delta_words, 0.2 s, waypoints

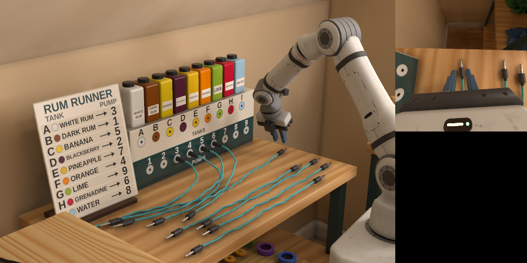R 280 734 1952, 29 87 41, 81 0 -58, 23. Base. Camera 799, 0 34 94, 100 1 0

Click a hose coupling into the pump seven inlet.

R right 2 down 15 away 2 tipnear 1 B500500500
